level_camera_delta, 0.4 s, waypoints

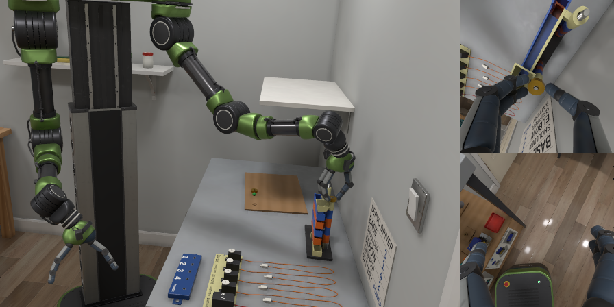R -380 747 1024, 21 87 -45, -90 0 -43, 126, tips 0 -88 137, 12 87 139, -12 87 139. L 360 553 1228, -8 100 -3, 95 9 28, 26, tips 0 22 145, 12 -21 146, -12 -22 146. Base. Camera 1556, 2 33 94, 100 -5 0

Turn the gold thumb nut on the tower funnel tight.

R500500500t500500500i500500500m500500499 L499500501501403501504t500502501i500499500m500499500 B500500500
